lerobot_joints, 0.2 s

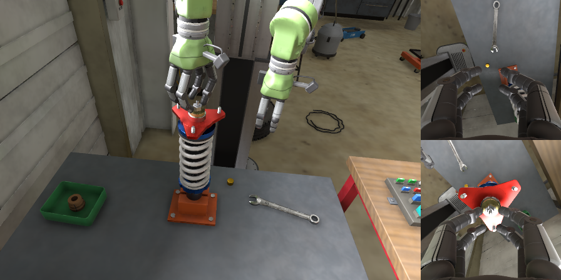R joints -13 18 74 24 112 157 158, 577 -83 407, 0 0 -100, 83 -55 0, 26, tips 18 -21 147, 18 21 146, -18 17 145, -18 -17 145. L joints -12 -12 74 56 107 162 -72, 491 111 322, 0 0 -100, 98 -20 0, 33, tips 18 24 146, 18 -24 147, -18 -24 146, -18 24 146. Torso joints 829. Base. Camera 1073 21 726, -75 -8 -65, -16 98 6
{"right_j1.pos": -13.0, "right_j2.pos": 17.8, "right_j3.pos": 74.5, "right_j4.pos": 24.0, "right_j5.pos": 111.8, "right_j6.pos": 157.4, "right_j7.pos": 158.3, "right_grip.pos": 21, "right_thumb_x.pos": 18.1, "right_thumb_y.pos": -21.2, "right_thumb_z.pos": 146.6, "right_index_x.pos": 18.4, "right_index_y.pos": 20.9, "right_index_z.pos": 146.4, "right_middle_x.pos": -18.4, "right_middle_y.pos": 17.3, "right_middle_z.pos": 145.4, "right_ring_x.pos": -18.4, "right_ring_y.pos": -17.3, "right_ring_z.pos": 145.4, "left_j1.pos": -12.2, "left_j2.pos": -12.0, "left_j3.pos": 74.1, "left_j4.pos": 55.8, "left_j5.pos": 106.9, "left_j6.pos": 162.4, "left_j7.pos": -72.0, "left_grip.pos": 26, "left_thumb_x.pos": 18.3, "left_thumb_y.pos": 24.4, "left_thumb_z.pos": 146.4, "left_index_x.pos": 18.4, "left_index_y.pos": -24.1, "left_index_z.pos": 146.6, "left_middle_x.pos": -18.4, "left_middle_y.pos": -24.3, "left_middle_z.pos": 146.4, "left_ring_x.pos": -18.4, "left_ring_y.pos": 24.0, "left_ring_z.pos": 146.3, "t1.pos": 828.9, "forward.pos": 0.0, "left.pos": 0.0, "turn_left.pos": 0.0}

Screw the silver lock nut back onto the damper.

{"right_j1.pos": -12.6, "right_j2.pos": 19.1, "right_j3.pos": 75.1, "right_j4.pos": 20.7, "right_j5.pos": 115.0, "right_j6.pos": 153.7, "right_j7.pos": 144.7, "right_grip.pos": 21, "right_thumb_x.pos": 18.1, "right_thumb_y.pos": -21.3, "right_thumb_z.pos": 146.5, "right_index_x.pos": 18.4, "right_index_y.pos": 21.1, "right_index_z.pos": 146.4, "right_middle_x.pos": -18.4, "right_middle_y.pos": 21.1, "right_middle_z.pos": 146.3, "right_ring_x.pos": -18.4, "right_ring_y.pos": -21.0, "right_ring_z.pos": 146.3, "left_j1.pos": -12.2, "left_j2.pos": -12.0, "left_j3.pos": 74.0, "left_j4.pos": 55.8, "left_j5.pos": 106.9, "left_j6.pos": 162.4, "left_j7.pos": -72.0, "left_grip.pos": 26, "left_thumb_x.pos": 18.3, "left_thumb_y.pos": 24.6, "left_thumb_z.pos": 146.4, "left_index_x.pos": 18.4, "left_index_y.pos": -24.1, "left_index_z.pos": 146.7, "left_middle_x.pos": -18.4, "left_middle_y.pos": -24.9, "left_middle_z.pos": 146.4, "left_ring_x.pos": -18.4, "left_ring_y.pos": 24.3, "left_ring_z.pos": 146.4, "t1.pos": 828.9, "forward.pos": 0.1, "left.pos": 0.0, "turn_left.pos": 0.0}
